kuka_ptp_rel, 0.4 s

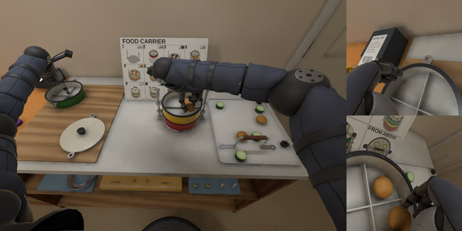R joints 96 -5 -99 73 67 -105 104, 558 38 968, -12 -18 -98, 83 -55 0, 22, tips 15 20 125, 15 71 126, 7 44 71, -10 40 63, -22 39 57. L joints 61 59 -40 50 39 -70 41, 596 689 940, 0 0 -100, -55 -83 0, 96, tips 15 15 121, 21 -109 122, 4 -109 124, -12 -110 120, -28 -107 100. Torso joints 672. Base. Head 12 48. Camera 128 17 1382, 65 14 -74, 21 -98 0

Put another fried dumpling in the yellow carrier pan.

R: PTP_REL {A1 -3.21, A2 -0.05, A3 -0.26, A4 -0.37, A5 -2.85, A6 0.74, A7 0.58}
R: GRIP(20.0)
R: SET_middle({middle_x -0.2, middle_y -0.2, middle_z 1.0})
L: PTP_REL {A1 0.04, A2 -0.09, A3 -0.02, A4 -0.17, A5 -0.03, A6 0.07, A7 -0.06}
